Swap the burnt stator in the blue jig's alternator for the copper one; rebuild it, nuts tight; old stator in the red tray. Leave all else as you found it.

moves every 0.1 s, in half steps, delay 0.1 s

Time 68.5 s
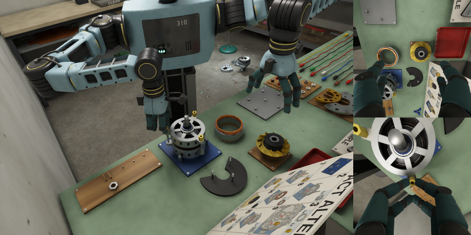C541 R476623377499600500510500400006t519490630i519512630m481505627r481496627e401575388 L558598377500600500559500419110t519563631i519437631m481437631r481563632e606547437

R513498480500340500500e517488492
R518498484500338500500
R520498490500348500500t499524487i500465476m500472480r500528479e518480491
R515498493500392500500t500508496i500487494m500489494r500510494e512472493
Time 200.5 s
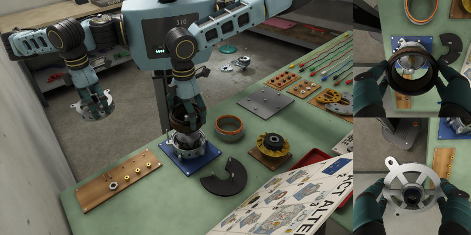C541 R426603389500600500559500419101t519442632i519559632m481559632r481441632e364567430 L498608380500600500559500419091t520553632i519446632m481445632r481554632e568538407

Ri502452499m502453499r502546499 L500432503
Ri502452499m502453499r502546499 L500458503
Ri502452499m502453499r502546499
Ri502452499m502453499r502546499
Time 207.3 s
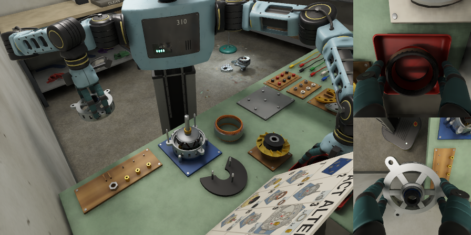C541 R426603389500600500559500419101t519442632i519559632m481559632r481441632e364567430 L595643344500600500560500420112t518567631i519434632m481434631r481566632e597566418

Ri501452499m501453499r501545499 Lr500500499
Ri501452499m501453499r501545499
Ri501452499m501453499r501545499
Ri501452499m501453499r501545499 L498480504
Ri501452499m501453499r502545499 L496448508
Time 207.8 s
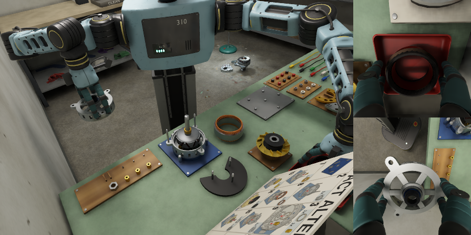C541 R426603389500600500559500419101t519442632i519559632m481559632r481441632e364567430 L595642344500600500560500420112t519566631i519434632m481434631r481566631e597565418

Ri502452499m502453499r502545499 L491408512i500500499
Ri502452499m502453499r502545499 L487374515
Ri502452499m502453499r502545499 L469364529500506500500e515442529
Ri502452499m502453499r502545499 L448376550501518502500e521444544
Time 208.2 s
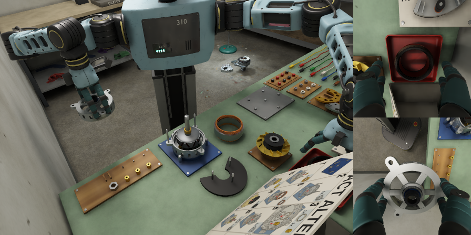C541 R426603389500600500559500419101t519442632i519559632m481559632r481441632e364567430 L593626346501600499559499420112t519566631i519434631m481434631r481566631e600558422

Ri502452499m502453499r502545499 L422408575501534502500
Ri502452499m502453499r502545499 L401446594503548500500
Ri502452499m502453499r502545499 L388474606503556500500
Ri502452499m502453499r502545499 L380492613503560500500
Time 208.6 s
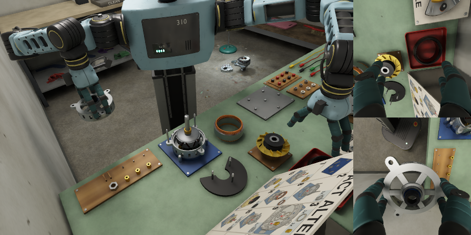C541 R426603390500600500559500419101t519442632i519559632m481559632r481441632e364567430 L579614358501600499541499409112t519566631i519434631m481434631r481566631e604553431

Ri502452499m502453499r502545499 L376498615501562502500
Ri502452499m502453499r502545499 L376500618501562502500
Ri502452499m502453499r502545499 L376500618501562502500e503488513
Ri502452499m502453499r502545499 L376500618504562502500e498486501
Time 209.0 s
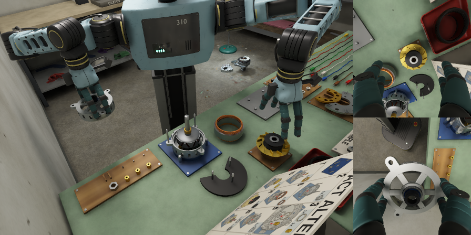C541 R426603389500600500559500419101t519442632i519559632m481559632r481441632e364567430 L559614376501600498508498400112t519566631i519434631m481434631r481566631e607553436

Ri502452499m502453499r502545499 L381504614504558502500e487480487
Ri502452499m502453499r502545499 L388510606504550502500e485484477
Ri502452499m502453499r502545499 L407516592501536502500
Ri502452499m502453499r502545499 L426520572
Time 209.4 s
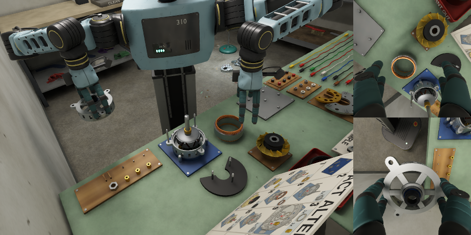C541 R426603389500600500559500419101t519442632i519559632m481559632r481441632e364567430 L541615392501600499480499402112t519566631i519434631m481434631r481566631e605550433

Ri502452499m502453499r502545499 L451520551502510503500
Ri502452499m502453499r502545499 L470514530
Ri502452499m502453499r502545499
Ri502452499m502453499r502545499
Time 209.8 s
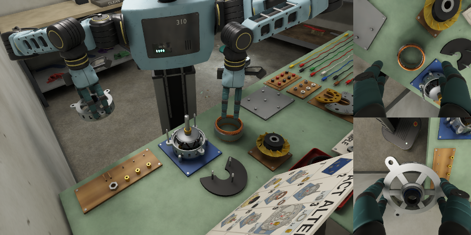C541 R426603389500600500559500419101t519442632i519559632m481559632r481441632e364567430 L535618398500600500476500403112t519566631i519434631m481434631r481566631e603549430

Ri502452499m502453499r502545499
Ri502452499m502453499r502545499 L501500504500500500500
Ri502452499m502453499r502545499
Ri502452499m502453499r502545499
Ri502452499m502453499r502545499
Ri502452499m502453499r502545499
Ri502452499m502453499r502545499
Ri502452499m502453499r502545499
Ri502452499m502453499r502545499
Ri502452499m502453499r502545499 L503500500
Ri502452499m502453499r502545499
Ri502452499m502453499r502545499
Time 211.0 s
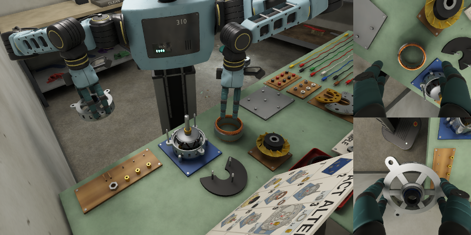C541 R426603389500600500559500419101t519442632i519559632m481559632r481441632e364567430 L535618398500600500476500403112t519566631i519434631m481434631r481566631e603549430

Ri502452499m502453499r502545499
Ri502452499m502453499r502545499
Ri502452499m502453499r502545499
Ri502452499m502453499r502545499
Ri502452499m502453499r502545499 L502504503
Ri502452499m502453499r502545499 L501530504
Ri502452499m502453499r502545499 L501560504
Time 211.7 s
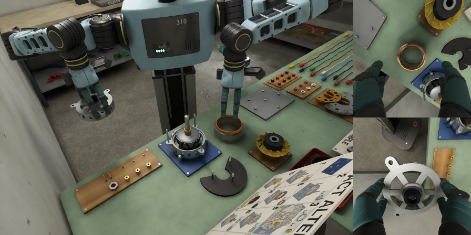C541 R426603389500600500559500419101t519442632i519559632m481559632r481441632e364567430 L535619398500600500476500403112t519566631i519434631m481434631r481566631e603550430

Ri502452499m502453499r502545499 L501584504
Ri502452499m502453499r502545499 L501594504
Ri502452499m502453499r502545499 L501590504e492528476
Ri502452499m502453499r502545499 L501580504
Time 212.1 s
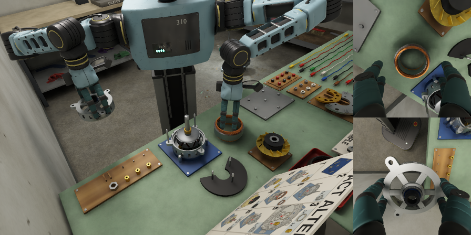C541 R426603389500600500559500419101t519442632i519559632m481559632r481441632e364567430 L535633398500600500476500403112t519566631i519434631m481434631r481566631e602555426

Ri502452499m502453499r502545499 L501566504
Ri502452499m502453499r502545499 L501554504t500494500i500507501m500506500r500493501
Ri502452499m502453499r502545499 L501536502t500488500i500513501m500512500r500487501
Ri502452499m502453499r502545499 Li500512500r500488500
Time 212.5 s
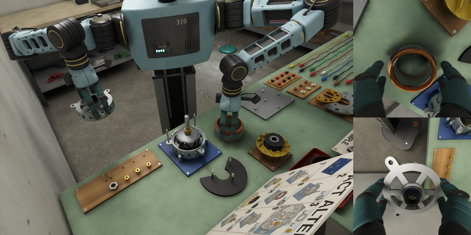C541 R426603389500600500559500419101t519442632i519559632m481559632r481441632e364567430 L535643398500600500476500403103t519560632i519440632m481439632r481560632e601558424

Ri502452499m502453499r502545499 L501506502i500503500m500505500r500496500
Ri502452499m502453499r502545499 Lt500490502i500518503m500517503r500482503
Ri502452499m502453499r502545499 Lt500476502i500540500m500539501r500461501
Ri502452499m502453499r502545499 L501494504t500465500i500555493m500554494r500445494
Ri502452499m502453499r502545499 L501466502m500552494
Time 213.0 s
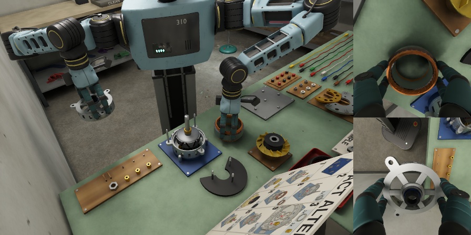C541 R426603389500600500559500419101t519442632i519559632m481559632r481441632e364567430 L535643398500600500476500403093t519555632i519446632m481446632r481555632e601559423

Ri502452499m502453499r502544499 L501430502
Ri502452499m502453499r502544499 L501384502
Ri502452499m502453499r502544499 L500356503e511446537
Rt498530502i502452499m502453499r502544500 L498336504e506440538
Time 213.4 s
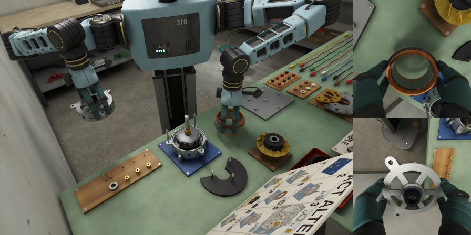C541 R426603389500600500559500419101t519442632i519559632m481559632r481441632e364567430 L535630398500600500476500403092t519554632i519446632m481446632r481555632e603554428

Ri502452499m502453499r502544500 L500334503e502442536
Ri502452499m502453499r502544499 L500348503e499450528
Ri502452499m502453499r502544499 L501370504e497460522
Ri502452499m502453499r502544500 L501410504e495472514
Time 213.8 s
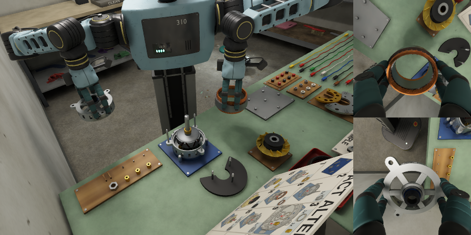C541 R426603389500600500559500419102t518442632i519559632m481559632r481441632e364567430 L535606398500600500476500403092t519554632i519446632m481446632r481555632e603546433

Ri502452499m502453499r502544500 L500446503e498484507
Ri502452499m502453499r502544500 Le500492503
Ri502452499m502453499r502544499
Ri502452499m502453499r502544499
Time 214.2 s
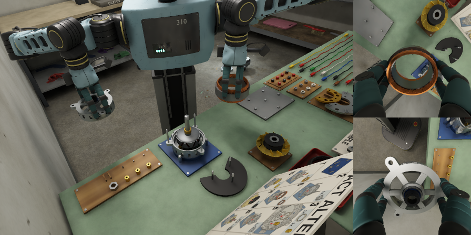C541 R426603389500600500559500419102t518442632i519559632m481559632r481441632e364567430 L535600398500600500476500403092t519554632i519446632m481446632r481555632e603544434

Ri502452499m502453499r502544500
Ri502452499m502453499r502544500
Ri502452499m502453499r502544500
Ri502452499m502453499r502544500
Ri502452499m502453499r502544500
Ri502452499m502453499r502544500 L496494501
Ri502452499m502453499r502544500 L471494489500504500500
Ri502452499m502453499r502544500 L442494474500508500500
Ri502452499m502453499r502544500 L407496458500512500500
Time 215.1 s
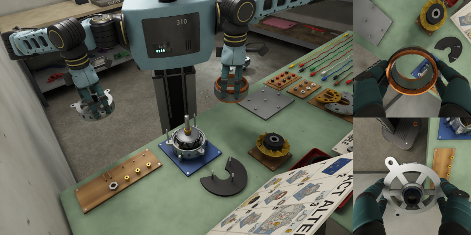C541 R426603390500600500559500419102t518442632i519559632m481559632r481441632e364567430 L532599396500600500474500403092t519554632i519446632m481446632r481555632e600542430

Rt499531502i502452499m502453499r502544500 L382496444500516500500e398466407
Ri502452499m502453499r502544500 L367496438498518501500e381472404
Ri502452499m502453499r502544500 L363498439498518501500e373482411
Ri502452499m502453499r502544500 L372508445497516502500e379496424
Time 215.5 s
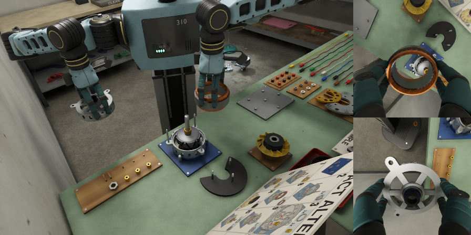C541 R426603389500600500559500419101t518442632i519559632m481559632r481441632e364567430 L512600386501600501466501406092t519554632i519446632m481446632r481555632e583538415

Ri502452499m502453499r502544500 L391522453497514502500e393508439
Ri502452499m502453499r502544500 L427548468497510502500e425520454
Ri502452499m502453499r502544500 L462568484i501554492m501551494r501446493e457528467
Ri502452499m502453499r502544500 L486582495e480530477
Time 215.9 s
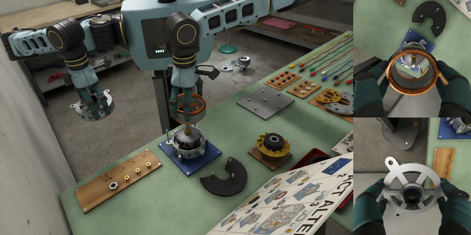C541 R426603389500600500559500419101t518442632i519559632m481559632r481441632e364567430 L498606380501600500460501408092t519554632i519446632m481446632r481555632e569540407

Ri502452499m502453499r502544500 L498582501i501554492m501551494r501446493
Ri502452499m502453499r502544500 L502578503i501554492m501551494r501446493
Ri502452499m502453499r502544500 L502572503i501554492m501551494r501446493
Ri502452499m502453499r502544500 L501562504i501554492m501551494r501446493
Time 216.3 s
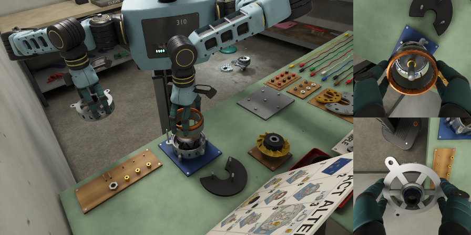C541 R426603389500600500559500419101t518442632i519559632m481559632r481441632e364567430 L497620379500600500460500408092t519554632i519446632m481446632r481555632e568545404

Ri501452499m501453499r501544500 L502552503500500500500i501554492m501551494r501446493
Ri501452499m501453499r501544500 L504534505i501554492m502551494r501446493
Ri501452499m501453499r501544500 L502516503i502554492m502551494r502446493
Ri501452499m501453499r501544500 L502504503i502554492m502551494r502446493
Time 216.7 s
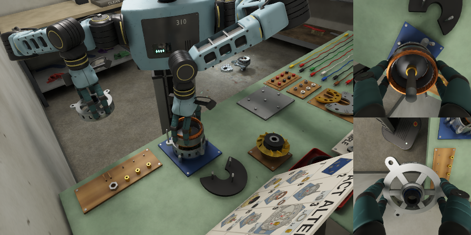C541 R426603389500600500559500419101t518442632i519559632m481559632r481441632e364567430 L498627379500600500460500408092t519554632i519446632m481446632r481555632e567548402

Rt500531502i501452499m501453499r501544500 Li502554492m502551494r502446493
Ri501452499m501453499r501544500 Li502554492m502551494r502446493
Ri501452499m501453499r501544500 Li502554492m502550494r502446493
Ri501452499m501453499r501544500 Lt498466499i502554492m502550494r502446493
Ri501452499m501453499r501544500 Li502554492m502550494r502446493
Ri501452499m501453499r501544500 Li502554492m502551494r502446493
Ri501452499m501453499r501544500 Li502554492m502551494r502447493
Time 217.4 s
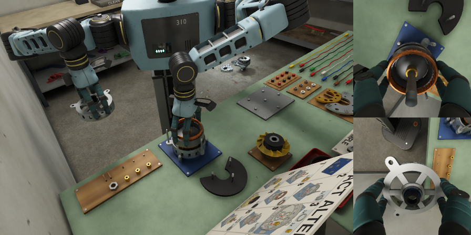C541 R426603389500600500559500419101t519442632i519559632m481559632r481441632e364567430 L498628379500600500460500408092t519554632i519446632m481446632r481555632e567548402

Ri501452499m501453499r501544500 Li502554492m502551494r502447493
Ri501452499m501453499r501544500 L502500503i502554492m502551494r502447493
Ri501452499m501453499r501544500 L502504503i502554492m502551494r502447493
Ri501452499m501453499r501544500 L501508504i502554492m502551494r502447493
Ri501452499m501453499r501544500 L501510504i502554492m502551494r502447493
Ri501452499m501453499r501544500 L502510503i502554492m502551494r502447493
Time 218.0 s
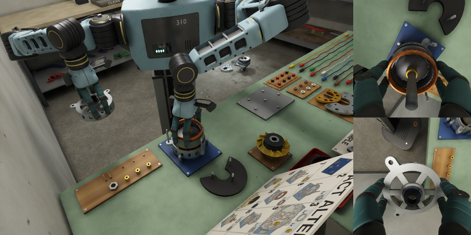C541 R426603389500600500559500419101t519442632i519559632m481559632r481441632e364567430 L498629380500600500460500408092t519554632i519446632m481446632r481555632e567549402

Ri501452499m501453499r501544500 L502510503i502554492m502551494r502447493
Ri501452499m501453499r501544500 L502510503i502554492m502551494r502447493
Ri501452499m501453499r502544500 L502510503i502554492m502550494r502447493
Ri502452499m502453499r502544500 L502510503i502554492m502550494r502447493
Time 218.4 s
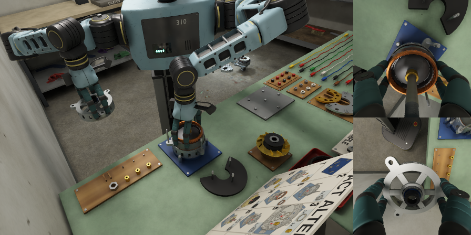C541 R426603389500600500559500419101t519442632i519559632m481559632r481441632e364567430 L498631380500600500460500408092t519554632i519446632m481446632r481555632e566550401

Ri502452499m502453499r502544500 L502506503i502554492m502550494r502447493
Ri502452499m502453499r502544500 Li502554492m502550494r502447493
Ri502452499m502453499r502544500 Li502554492m502550494r502447493
Ri502452499m502453499r502544500 Li502554492m502550494r502447493
Ri502452499m502453499r502544500 Li502554492m502550494r502447493
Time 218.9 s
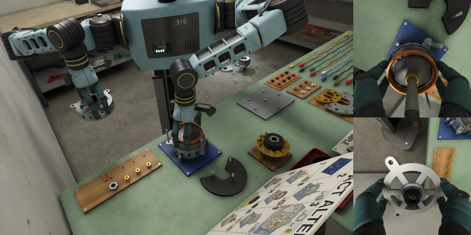C541 R426603389500600500559500419101t519442632i519559632m481559632r481441632e364567430 L498633380500600500460500408092t519554632i519446632m481446632r481555632e566550401

Ri502452499m502453499r502544500 Li502554492m502550494r502447493
Rt499531502i502452499m502453499r502544500 L502494503i502554492m502550494r502447493
Ri502452499m502453499r502544500 Li502554492m502550494r502447493
Ri502452499m502453499r502544500 Li502554492m502550494r502447493
Ri502452499m502453499r502544500 Li502554492m502550494r502447493
Ri502452499m502453499r502544500 L502492503i502554492m502550494r502447493
Ri502452499m502453499r502544500 Li502554492m502550494r502447493
Ri502452499m502453499r502544500 Li502554492m502550494r502447493
Ri502452499m502453499r502544500 Li502554492m502550494r502447493
Ri502452499m502453499r502544500 Li502554492m502550494r502447493
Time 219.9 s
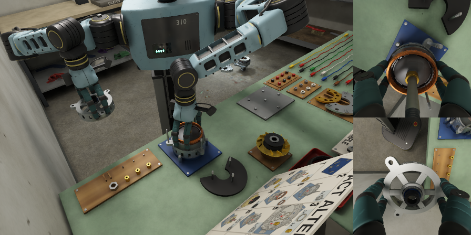C541 R426603389500600500559500419101t519442632i519559632m481559632r481441632e364567430 L498632380500600500460500408092t519554632i519446632m481446632r481555632e566550401

Ri502452499m502453499r502544500 L502502503t499481502i501531501m501528501r501469501
Ri502452499m502453499r502544500 L501506502t500498500i500503500m500503500r500497500
Ri502452499m502453499r502544500 L501508502t500502500i500498500m500498500r500502500
Ri502452499m502453499r502544500 Lt500504500i500497500m500497500r500504500
Ri502452499m502453499r502544500 Lt500509501i500493501m500493501r500507501
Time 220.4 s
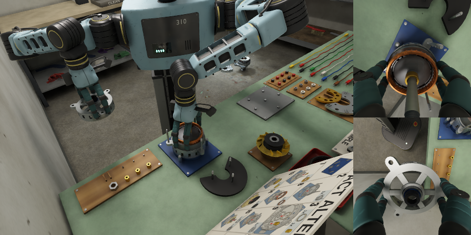C541 R426603390500600500559500419101t519442632i519559632m481559632r481441632e364567430 L498633380500600500460500408099t519557631i519442632m481443632r481558632e566551401

Ri502452499m502453499r502544500 Lt500510500i500491500m500491500r500508500
Ri502452499m502453499r502544500 Lt500506499i500494499m500494499r500506499
Ri502452499m502453499r502544500 Lm500497499
Ri502452499m502453499r502544500
Ri502452499m502453499r502544500
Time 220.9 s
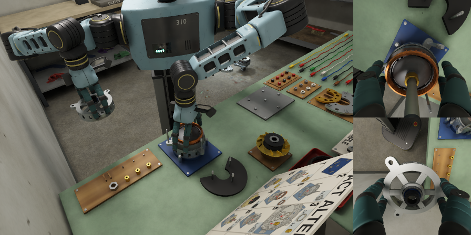C541 R426603389500600500559500419101t519442632i519559632m481559632r481441632e364567430 L498633380500600500460500408112t519566631i519434631m481435632r481566631e566551401

Ri502452499m502453499r502544500
Ri502452499m502453499r502544500
Ri502452499m502453499r502544500 L501484502
Ri502452499m502453499r502544500 L502452503
Ri502452499m502453499r502544500 L502420503
Ri502452499m502453499r502544500 L501396504
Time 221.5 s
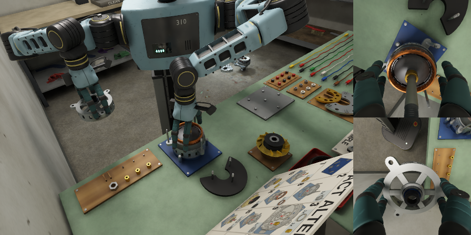C541 R426603389500600500559500419101t519442632i519559632m481559632r481441632e364567430 L498628380500600500460500408112t519566631i519434631m481435632r481566631e567549402

Ri502452499m502453499r502544500 L507384502500498500500
Ri502452499m502453499r502544500 L518380501500492500500
R517496499i502452499m502453499r502544500 L546390500500478500500
R549496495i502452499m502453499r502544500 L589416497500458500500
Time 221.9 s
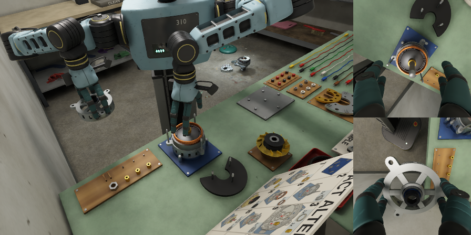C541 R426603389500600500559500419101t519442632i519559632m481559632r481441632e364567429 L500610379500600499464499407112t519566631i519434631m481435632r481566631e571541406

R585496490i502452499m502453499r502544500 L629442497502438499500t500497501i500504501m500503501r500496501e594478564
R620496486i502452499m502453499r502544500 L658464495502426499500t500486504i500521505m500520505r500479505e608490576
R641496483i502452499m502453499r502543500 L668476495502418499500t500496501i500506502m500505502r500495502e607500584
R651496483i502452499m502453499r502543500 L670482495502416499500t500485503i500524503m500524503r500477503
